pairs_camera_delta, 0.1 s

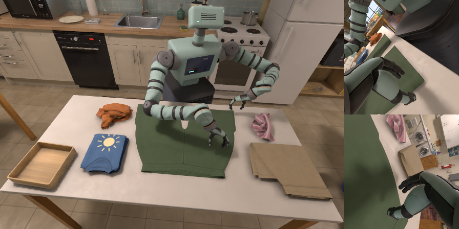R 224 153 887, -5 90 44, 100 7 -3, 48, tips 12 9 104, 18 70 106, 3 69 105. L 403 -43 1110, -2 72 69, 99 8 -6, 48, tips 13 -9 104, 18 -70 106, 3 -70 105. Base. Camera 1610, 2 -72 -70

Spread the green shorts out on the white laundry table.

R: position x=-1 y=+8 z=-6 rotation rx=+0.1 ry=+0.0 rz=+0.0 grip=-1 thumb thumb_x=+0 thumb_y=+0 thumb_z=+0 index index_x=+0 index_y=+0 index_z=+0 middle middle_x=+0 middle_y=+0 middle_z=+0 | L: position x=-3 y=+0 z=+0 rotation rx=+0.1 ry=+0.0 rz=+0.0 grip=+1 thumb thumb_x=+0 thumb_y=+0 thumb_z=+0 index index_x=+0 index_y=+0 index_z=+0 middle middle_x=+0 middle_y=+0 middle_z=+0 | base forward=+0 left=+0 turn_left=+0.0
